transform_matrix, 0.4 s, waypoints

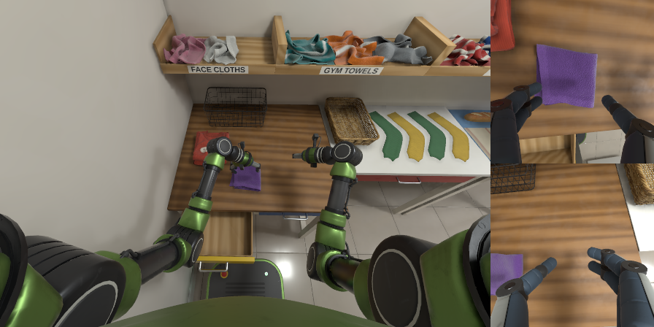R 580 -266 952, 54 -1 -84, -1 -100 0, 46, tips 0 -32 145, 12 31 147, -12 31 147. L 554 -5 881, 16 -13 -98, -10 -99 12, 90, tips 0 54 146, 12 -53 147, -12 -53 147. Base. Head 0 57. Camera 104 -1 1639, 54 0 -84, 0 -100 0
right matrix: 0.842 -0.015 0.540 0.580 -0.013 -1.000 -0.007 -0.266 0.540 -0.001 -0.842 0.952; gripper: 0.046; thumb: 0.000 -0.032 0.145; index: 0.012 0.031 0.147; middle: -0.012 0.031 0.147
left matrix: 0.982 -0.101 0.160 0.554 -0.080 -0.988 -0.134 -0.005 0.172 0.119 -0.978 0.881; gripper: 0.090; thumb: 0.000 0.054 0.146; index: 0.012 -0.053 0.147; middle: -0.012 -0.053 0.147
base: 0.000 0.000 0.000
head: 0.000 0.999

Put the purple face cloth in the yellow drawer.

right matrix: 0.767 -0.022 0.642 0.553 -0.015 -1.000 -0.016 -0.317 0.642 0.002 -0.767 0.960; index: 0.012 0.030 0.147
left matrix: 0.993 -0.066 0.100 0.565 -0.066 -0.998 -0.004 -0.013 0.100 -0.003 -0.995 0.878; thumb: 0.000 0.054 0.145
head: 0.000 0.998
